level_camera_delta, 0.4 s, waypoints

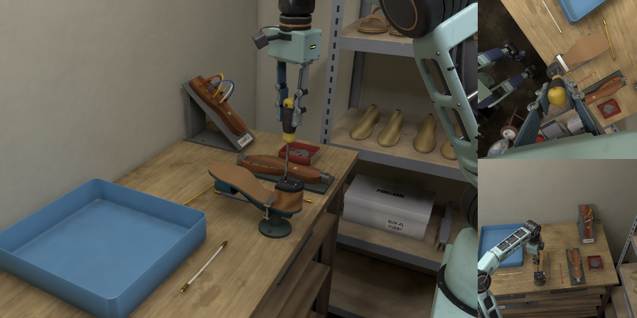R 111 345 903, 0 100 0, -69 0 73, 30. Base. Camera 657, 0 45 89, 100 0 0

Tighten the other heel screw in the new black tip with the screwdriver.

R498502499500612499491
